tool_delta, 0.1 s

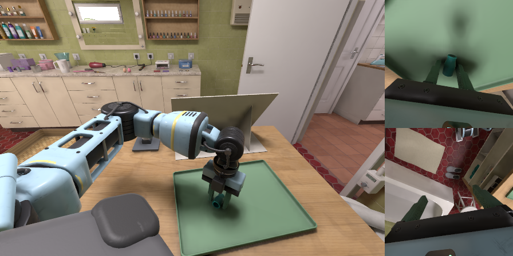R 394 218 -187, 0 100 0, -67 0 74, 110. L 80 450 295, -7 99 -10, 85 1 -53, 38. Base. Head 48 32. Camera 473, 0 53 85, 100 0 0

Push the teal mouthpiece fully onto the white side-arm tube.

R500500500 L499500501500520500500 B500500500 E500500
